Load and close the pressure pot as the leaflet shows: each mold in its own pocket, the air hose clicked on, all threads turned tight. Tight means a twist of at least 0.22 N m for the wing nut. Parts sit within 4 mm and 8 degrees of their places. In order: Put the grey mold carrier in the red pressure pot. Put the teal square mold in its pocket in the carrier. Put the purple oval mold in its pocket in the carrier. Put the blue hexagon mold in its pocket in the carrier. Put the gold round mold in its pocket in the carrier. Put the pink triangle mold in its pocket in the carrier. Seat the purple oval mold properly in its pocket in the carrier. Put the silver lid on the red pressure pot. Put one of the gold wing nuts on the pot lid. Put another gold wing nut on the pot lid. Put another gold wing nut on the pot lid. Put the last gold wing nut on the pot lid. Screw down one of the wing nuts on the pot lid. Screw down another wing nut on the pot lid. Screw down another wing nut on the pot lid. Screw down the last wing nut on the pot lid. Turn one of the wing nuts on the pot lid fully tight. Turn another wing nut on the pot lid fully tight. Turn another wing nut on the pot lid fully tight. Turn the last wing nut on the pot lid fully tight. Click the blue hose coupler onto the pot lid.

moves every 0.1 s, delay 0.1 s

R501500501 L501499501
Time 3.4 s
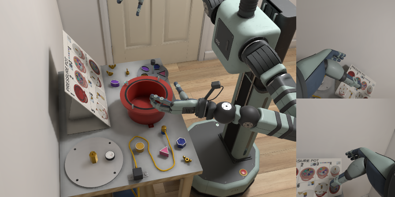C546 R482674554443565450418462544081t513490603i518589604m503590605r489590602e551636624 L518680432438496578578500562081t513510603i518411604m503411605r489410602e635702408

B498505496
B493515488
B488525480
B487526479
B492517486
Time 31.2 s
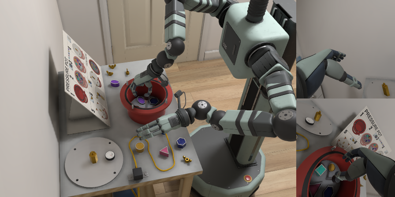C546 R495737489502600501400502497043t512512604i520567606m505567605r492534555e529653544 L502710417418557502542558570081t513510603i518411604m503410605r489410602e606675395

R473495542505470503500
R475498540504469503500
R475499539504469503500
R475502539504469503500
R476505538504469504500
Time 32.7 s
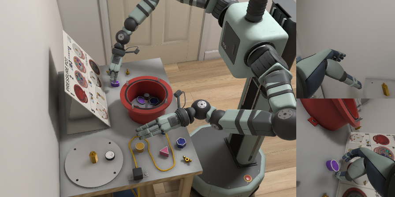C546 R460763538476597504483499401043t512512604i520567606m505567605r492534555e521674594 L502710417418557502542558570081t513510603i518411604m503410605r489410602e606675394

hold
R501504500t500502500i500498500m500498500
R500510500t500504500
R500516500t501508499i499496499m500496499r500500499
R500516501t500501500i500498500m501500500r500500501
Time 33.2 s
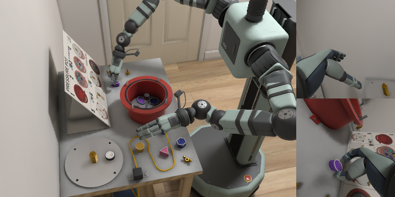C546 R461766537475597504483499402040t513513604i520566606m505566605r492534555e520676593 L502710417418557502542558570081t513510603i518411604m503410605r489410602e606675394

R501514501i500500499m501500500
R501510501i500501500r500500501
R502506500501499500500
Rt500499500
R501499500500500500500
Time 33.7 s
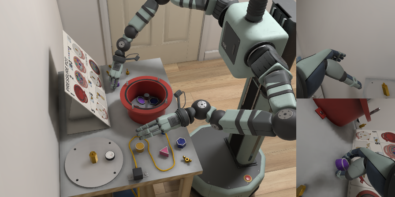C546 R460772538475597504483500401037t513515604i520564605m506565605r492534556e519680591 L502710417418557502542558570081t513510603i518411604m503410605r489410602e606675394

hold
Rt500502500i500499500m500499500
Rt500505500i500495500m500495500
hold
Rt500504500i500495500m500495500
Rt500504500i500495500m500495500
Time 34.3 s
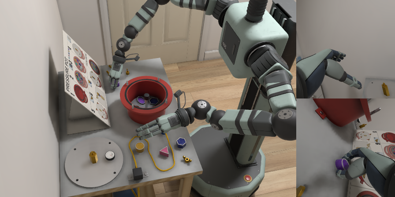C546 R460772537475597504483500401031t513518604i520561605m506561605r492534556e519680591 L502710417418557502542558570081t513510603i518411604m503410605r489410602e606675394

Rt500504500i500495500m500495500
Rt500504500i500495500m500495500
Rt500502500i500499500m499499500
Rt500507498i500498499m499498499r500500499
Rt501512497i500496499m499496498r500500497
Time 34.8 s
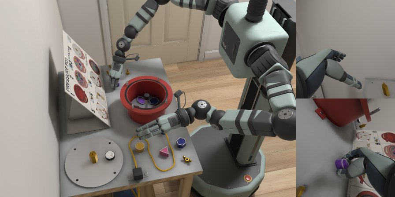C546 R460772537475597504483500401024t513520605i520557606m505557606r492534556e519680591 L502710417418557502542558570081t513510603i518411604m503410605r489410602e606675394

Rt501513497i499494499m500495498
Rt501513497i499493498m500493498
R501500501r500500498
Ri499493498r500500498
Rr500500498
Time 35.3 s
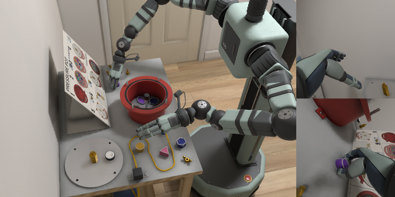C546 R460772537475597504483500401022t513521604i520556605m505556605r492534552e519680591 L502710417418557502542558570081t513510603i518411604m503410605r489410602e606675394

R501497501
R501486500500501500500r500500498
R503472498500502500500e504483507
R507455494500507501500
R513443489500513500500r500501498
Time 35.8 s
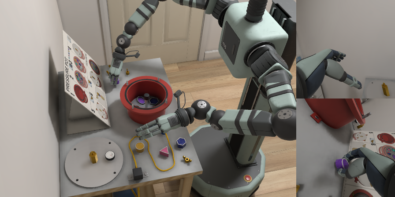C546 R461765537476597505481500402022t513521604i519556605m505556605r492534549e520676593 L502710417418557502542558570081t513510603i518411604m503410605r489410602e606675394

R518437484499518500500
R522441481499521500500
R530453473500525500500
R538466464500529499500r500501499e505468470
R544481458500530499500e500474451
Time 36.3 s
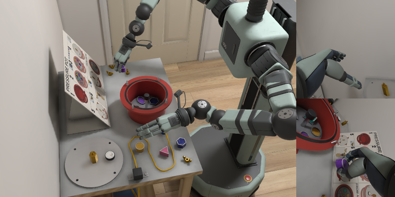C546 R473737527478597513446499416022t513521604i519556605m505556605r492535548e527655595 L502710418418557502542558570081t513510603i518411604m503410605r489410602e606675395

R546492457500529500500e499479435
R542505462500525500500e499489430
R534517470500520500500e498503436
R520531484500512499500
R507539496
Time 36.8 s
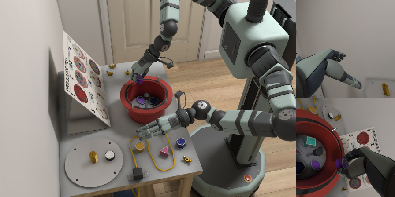C546 R494738507485597520416498446022t513521604i519556605m505556605r492536547e527647565 L502710417418557502542558570081t513510603i518411604m503410605r489410602e606675394

R501537502
R500528502
R501514501
hold
hold
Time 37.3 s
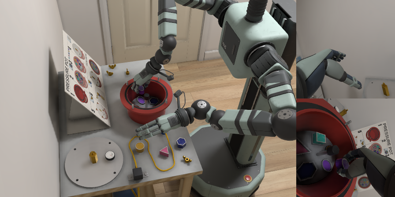C546 R494753507486597520415499447022t513521604i519556605m505556605r492536547e524656557 L502710417418557502542558570081t513510603i518411604m503410605r489410602e606675395

hold
hold
hold
R504506500500498503500
R506513500501497506500
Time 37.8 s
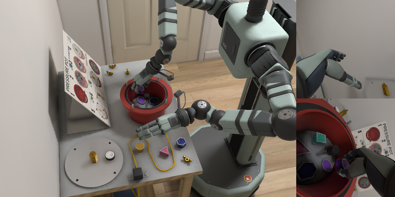C546 R494753507486597520415499447022t513521604i519556605m505556605r492536547e524656557 L502710417418557502542558570081t513510603i518411604m503410605r489410602e606675395

R507521500501497506500
R505525500501498504500
R502522500
R501516501
R501511502
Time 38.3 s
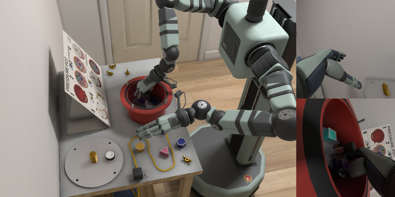C546 R496764507478595521417494444022t513521604i519556605m505556605r492536547e523664551 L502710417418557502542558570081t513510603i518411604m503410605r489410602e606675394

R501509502
R500506501t500513497
R500503502
R500501502
hold
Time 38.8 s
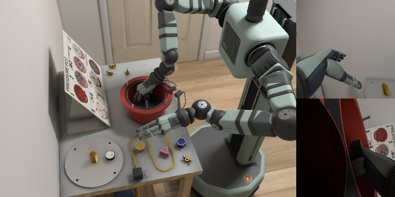C546 R496767507478595521418494444022t512522604i519556605m505556605r492536547e522667550 L502710417418557502542558570081t513510603i518411604m503410605r489410602e606675395

hold
Rt501509498i500495499m500495498
Rt500503500i500498500m500498500
R501500502t500499500i500501500m500501500
hold
Rt500499500i500501500m500501500
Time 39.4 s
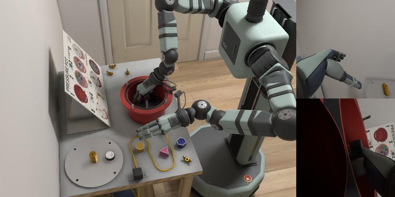C546 R496767507478595521417494444025t512520605i520557605m505557606r492536547e522667550 L502710417418557502542558570081t513510603i518411604m503410605r489410602e606675395

Ri500501500m500501500
Rt500497500i500504500m500503500
Rt501495500i500507500m500505500r500499502
Rt501496500i500508500r500499504
Rt501498500i500507500r500499504
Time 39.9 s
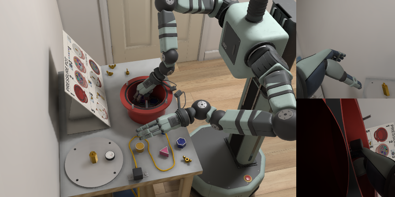C546 R496767507478595521417494444032t512516605i520561605m505561606r492535548e522667550 L502710417418557502542558570081t513510603i518411604m503410605r489410602e606675395

Ri500505500r500499505
Ri501500500r500499505
Ri500497500
hold
Lr500501500
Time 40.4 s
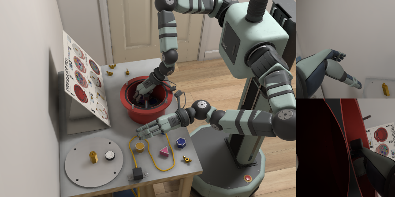C546 R496767507478595521417494444036t513515605i520564605m505563606r492534555e522667550 L502710417418557502542558570081t513510603i518411604m503410605r489410602e606675395

Li501500500m501500500r500517501
Li502500500r501544490
Lm502500500r502553464
Lr502537457
hold
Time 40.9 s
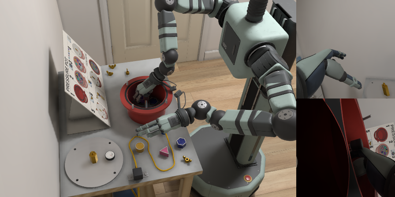C546 R496767507478595521417494444035t513515605i520563605m505563606r492534555e522667550 L502710417418557502542558570081t513510603i520411604m505411605r491462581e606675395

Lr501502487
Lr500501495
R500497501 L502501502500501499500t500498500i500504501m500502500r500499496
R500487501e501492505 L506508505499506496500t500495501i500508501m500505500
R501473501e503483508 L511517508498513492500t500492501i500510501m500508500r500499498
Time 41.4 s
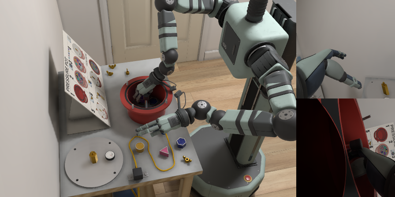C546 R496766507478595521417494444035t513515605i520563605m505563606r492534555e522667550 L502711417418558503543558569081t513509604i520413605m505412605r492467557e606675394

R502456500e507470512 L516527512496521488500t500491501i500511500m500510500
R500445502499500501500 L520532515494526485500t500490500i500510500m500511500
R496443511496500503500 L523534517493528484500t500493500i500504500m500510500
R491448523492500506500 L522532518491528484500i500503500m500505500
R485462537486500510500 L521527519490528485500i501500500m500501500
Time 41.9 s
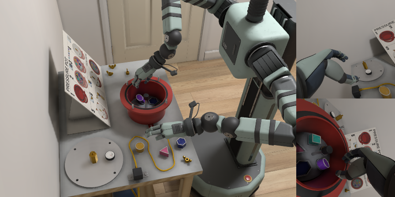C546 R495742509476595517418489444035t513515605i520563605m505563606r492534555e526651559 L512727424440576525578548539057t513496604i520427606m505427605r492466556e623687394

R480476547481501513500e503505585 L520523519489527487500t500489500i500506500m500504500r500500499
R481484546480501513500 L518519518490523489500t500497500i500501500m500502500r500499500
R484486539482501513500 L515515515491519491500t500492500i500504500m500505500r500500499
R486485532484500512500 L515512512491517492500t500502500i500498500m500499500r500500501
R486483531484500512500e529555576 L516512511491518492500m500499500
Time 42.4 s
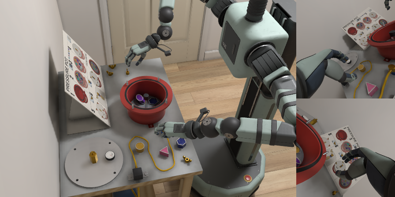C546 R484731529456589489423456454035t513515605i520563605m505563606r492534555e530653600 L521738433470591529594533495046t513489605i520431606m505431605r492466555e625689394

R484478534482500514500e535561568 L516514513491520492500
R482476540481501515500e537552551 L517516516490521492500t500502500
R481473541481501515500 L519519519487523493500
R482472538482500515500 L524525520485525493500
R486474529486500513500 L525530520484526495500
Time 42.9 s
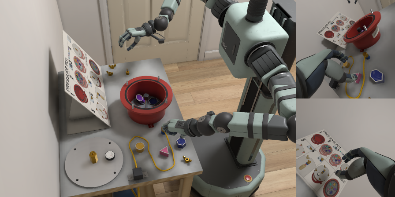C546 R475719547438569464436428473035t513515605i520563605m505563606r492534555e546678630 L531747441492598517588515454051t513492605i520429606m505429605r492466556e617680394

R491480521490500509500 L523533519486524497500
R495488511494500504500 L516531514490516498500
L509527506495507499500
L504516502499502500500
L502506500
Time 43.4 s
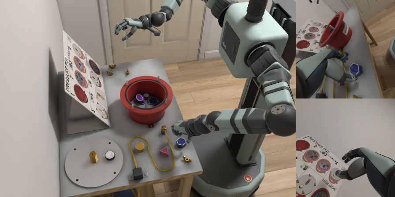C546 R470712555431557456443419483035t513515605i520563605m505563606r492534555e553682635 L539763448500600500571500430051t513492605i520429606m505429605r492466556e601672396

hold
hold
L500499500
hold
hold
